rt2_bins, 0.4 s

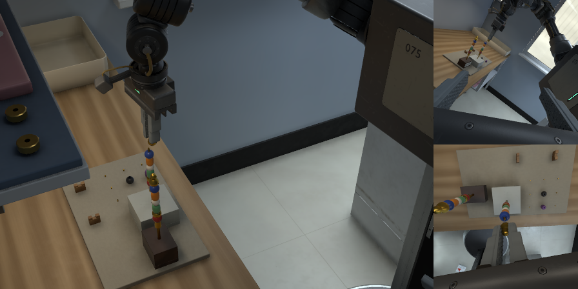R 527 -315 241, 4 0 -100, 5 -100 0, 10. L 352 246 335, 12 -99 -12, -93 -15 34, 110. Camera 915 523 972, -41 -65 -64, -84 54 0

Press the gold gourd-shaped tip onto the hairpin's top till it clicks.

0 134 129 127 124 128 128 254 128 128 128 128 128 128 0
